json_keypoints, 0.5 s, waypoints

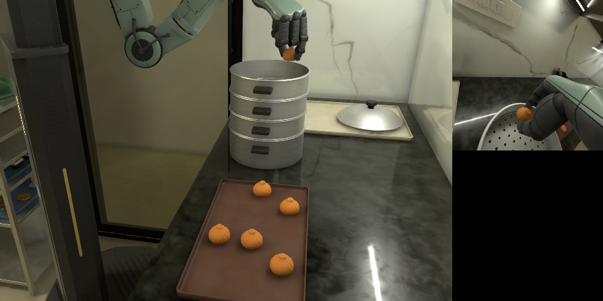R 425 -323 1102, 15 -3 -99, 3 -100 4, 16, tips 21 32 148, 20 80 150, 9 53 78, -13 50 69. Base. Camera -247 -1131 1336, 46 77 -44, 86 -52 0
{"arm": {"points": [407.1, -319.0, 1220.7, 424.2, -304.9, 1101.4, 425.4, -340.9, 1102.7], "thumb": [20.6, 31.7, 148.5], "index": [20.5, 80.3, 149.9], "middle": [8.5, 53.3, 78.1], "ring": [-13.3, 50.5, 68.9]}, "base": [0.0, 0.0, 0.000]}

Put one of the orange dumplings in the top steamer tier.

{"arm": {"points": [427.8, -300.5, 1201.6, 445.5, -292.7, 1082.7, 446.3, -314.0, 1083.3], "thumb": [21.3, 37.7, 147.3], "index": [20.9, 74.6, 149.1], "middle": [8.5, 53.4, 78.0], "ring": [-13.2, 49.7, 69.5]}}
